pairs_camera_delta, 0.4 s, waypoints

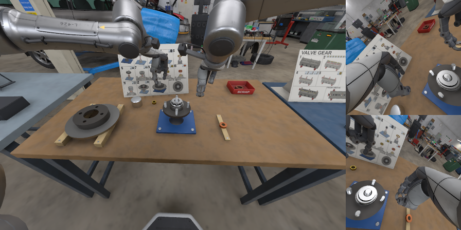R 111 -98 463, -6 73 68, 29 -64 71, 15, tips 16 33 134, 26 60 135, 7 67 134, -11 46 60. L -55 -162 519, 0 74 67, -51 58 -64, 24, tips 14 -22 134, 16 -79 136, 7 -47 80, -11 -44 71. Base. Camera 414, 0 -74 -67

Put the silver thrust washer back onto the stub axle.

R: position x=-83 y=-11 z=-6 rotation rx=+0.0 ry=-0.1 rz=+0.0 grip=-14 thumb thumb_x=+1 thumb_y=+11 thumb_z=-3 index index_x=-1 index_y=-6 index_z=-2 middle middle_x=+0 middle_y=-3 middle_z=-1 ring ring_x=+0 ring_y=-1 ring_z=+1 | L: position x=-38 y=+0 z=+56 rotation rx=+0.1 ry=-2.4 rz=-2.3 grip=-1 thumb thumb_x=+0 thumb_y=+0 thumb_z=+0 index index_x=+0 index_y=+2 index_z=+0 middle middle_x=+0 middle_y=+0 middle_z=+1 ring ring_x=+0 ring_y=+0 ring_z=+1
